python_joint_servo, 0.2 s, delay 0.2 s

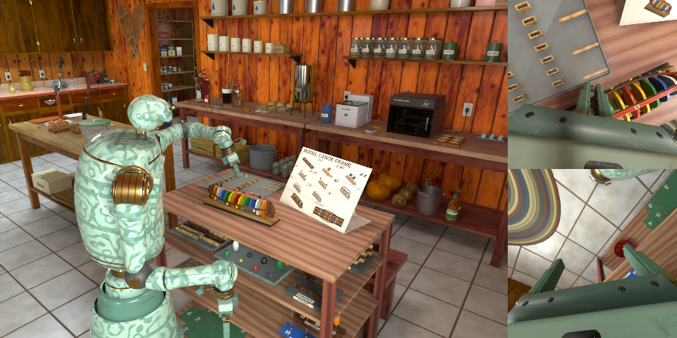R joints 6 -2 11 107 136 124 125, 372 -295 617, 0 0 -100, 0 100 0, 110. L joints 103 68 -87 125 -138 103 33, 490 308 947, 34 6 -94, 14 -99 -1, 9. Torso joints 241. Base. Camera 307 -1350 1569, 15 93 -34, 99 -15 0
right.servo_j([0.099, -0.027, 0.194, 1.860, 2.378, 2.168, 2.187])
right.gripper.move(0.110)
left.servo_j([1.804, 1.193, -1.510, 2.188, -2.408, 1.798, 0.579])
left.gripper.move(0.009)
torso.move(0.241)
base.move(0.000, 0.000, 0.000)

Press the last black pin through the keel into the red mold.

right.servo_j([0.098, -0.030, 0.196, 1.856, 2.381, 2.162, 2.189])
left.servo_j([1.847, 0.955, -1.523, 2.228, -2.406, 1.849, 0.695])
left.gripper.move(0.000)
torso.move(0.242)
